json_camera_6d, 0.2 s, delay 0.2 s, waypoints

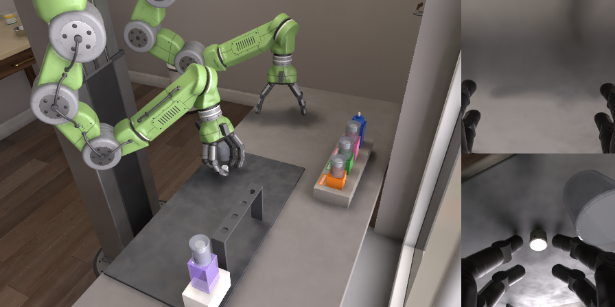R -8 39 1081, 28 90 34, 76 -43 50, 30, tips 18 -23 147, 18 23 146, -18 23 146, -18 -23 146. L 166 -147 1278, 3 89 45, 98 5 -18, 126, tips 18 74 147, 18 -74 147, -18 -74 147, -18 74 147. Base. Camera 1453, -6 -80 -59
{"right": {"position": [-0.008, 0.039, 1.081], "rotation": [-0.592, -0.118, 0.798, 0.755, -0.428, 0.497], "gripper": 0.030, "thumb": [0.018, -0.023, 0.147], "index": [0.018, 0.023, 0.146], "middle": [-0.018, 0.023, 0.146], "ring": [-0.018, -0.023, 0.146]}, "left": {"position": [0.166, -0.147, 1.278], "rotation": [0.186, -0.448, 0.874, 0.982, 0.054, -0.181], "gripper": 0.126, "thumb": [0.018, 0.074, 0.147], "index": [0.018, -0.074, 0.147], "middle": [-0.018, -0.074, 0.147], "ring": [-0.018, 0.074, 0.147]}, "base": [0.000, 0.000, 0.000]}

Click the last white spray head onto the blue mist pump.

{"right": {"position": [-0.009, 0.038, 1.081], "rotation": [-0.599, -0.112, 0.793, 0.747, -0.435, 0.503], "gripper": 0.019, "thumb": [0.018, -0.017, 0.147], "index": [0.018, 0.018, 0.147], "middle": [-0.018, 0.019, 0.146], "ring": [-0.018, -0.019, 0.146]}, "left": {"position": [0.166, -0.147, 1.278], "rotation": [0.183, -0.446, 0.876, 0.983, 0.054, -0.177], "gripper": 0.126, "thumb": [0.018, 0.074, 0.147], "index": [0.018, -0.074, 0.147], "middle": [-0.018, -0.074, 0.147], "ring": [-0.018, 0.074, 0.147]}, "base": [0.000, 0.000, 0.000]}
